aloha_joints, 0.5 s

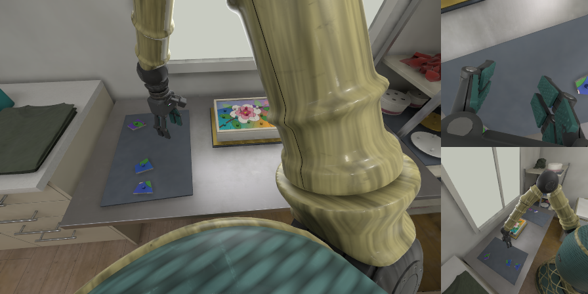R joints 147 -4 6 115 -2 -32 -23, 665 -148 926, 0 -1 -100, -54 84 -1, 67. Torso joints 586. Base. Head -32 50. Camera 116 -41 1430, 55 -34 -77, -52 -85 0
[2.560, -0.061, 0.112, 2.006, -0.040, -0.556, -0.404, 0.60, 0.586, 0.000, 0.000, 0.000, -0.550, 0.872]

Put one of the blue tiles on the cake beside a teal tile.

[2.528, -0.159, 0.309, 1.942, -0.101, -0.568, -0.484, 0.60, 0.586, 0.000, 0.000, 0.000, -0.549, 0.871]
